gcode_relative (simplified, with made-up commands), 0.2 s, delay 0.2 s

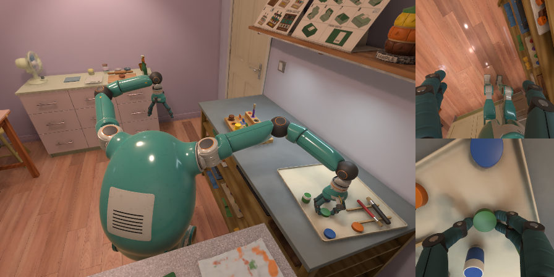R 60 -754 22, 1 0 -100, -3 100 0, 35, tips 0 -28 146, 12 25 147, -12 24 147. L 494 164 149, 0 0 -100, 0 -100 0, 126, tips 0 75 145, 12 -74 147, -12 -74 147. Base. Camera -624 -375 796, 81 17 -56, 21 -98 1

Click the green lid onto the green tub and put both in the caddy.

T1 G91 G1 X0.1 Y0.1 Z9.8 A0.0 B0.0 C0.0 S17.3
T1 M100 (thumb) 0.0 -2.4 1.3
